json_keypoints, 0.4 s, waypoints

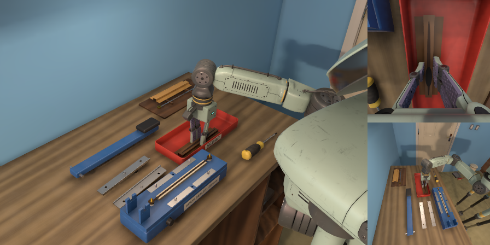R 720 -57 25, 0 0 -100, 95 30 0, 19. Base. Camera -90 548 793, 68 -45 -57, -53 -85 4
{"arm": {"points": [720.6, -56.8, 145.4, 702.0, -62.7, 25.5, 738.9, -51.1, 25.4]}, "base": [0.0, 0.0, 0.000]}

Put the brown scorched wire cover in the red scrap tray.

{"arm": {"points": [720.4, -56.9, 144.7, 702.9, -62.5, 24.7, 738.2, -51.5, 24.7]}, "base": [-0.1, -0.2, 0.000]}
